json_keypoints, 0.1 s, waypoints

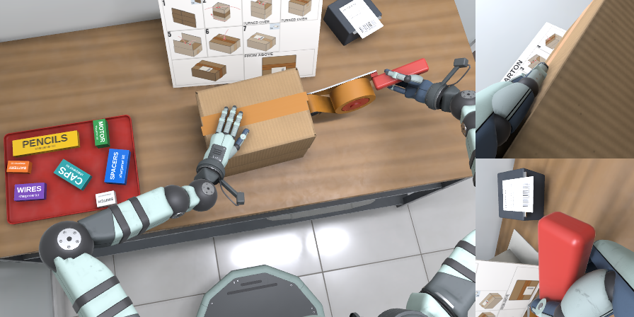R 649 -408 195, 55 83 2, 36 -22 -91, 13, tips 12 22 103, 16 45 104, 3 52 104, -11 48 102. L 554 15 146, 39 -19 -90, -80 41 -43, 26, tips 48 -86 62, 22 -120 82, 3 -129 86, -15 -121 82. Base. Camera 231 59 1222, 25 -5 -97, -18 -98 1
{"right": {"points": [582.5, -508.3, 192.3, 642.7, -404.6, 210.0, 654.9, -411.9, 179.8], "thumb": [11.8, 22.2, 103.3], "index": [16.3, 44.9, 104.3], "middle": [2.9, 51.6, 104.4], "ring": [-10.8, 47.7, 101.6]}, "left": {"points": [506.7, 38.0, 254.0, 535.3, 24.5, 136.0, 571.8, 5.6, 155.8], "thumb": [47.8, -86.2, 62.1], "index": [22.1, -120.2, 81.6], "middle": [3.4, -128.9, 86.0], "ring": [-15.1, -121.2, 82.1]}, "base": [0.0, 0.0, 0.000]}

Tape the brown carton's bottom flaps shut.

{"right": {"points": [584.0, -503.7, 205.7, 646.0, -401.3, 219.3, 653.4, -405.4, 200.5], "thumb": [17.8, 47.2, 94.3], "index": [16.3, 33.9, 100.3], "middle": [4.0, 37.5, 98.0], "ring": [-10.3, 43.5, 100.3]}, "left": {"points": [509.7, 37.4, 245.5, 539.0, 23.0, 129.0, 563.9, 9.6, 140.9], "thumb": [45.6, -87.4, 63.2], "index": [22.3, -115.4, 86.7], "middle": [4.4, -121.9, 94.0], "ring": [-14.7, -117.7, 85.9]}, "base": [-0.1, -0.1, 0.000]}
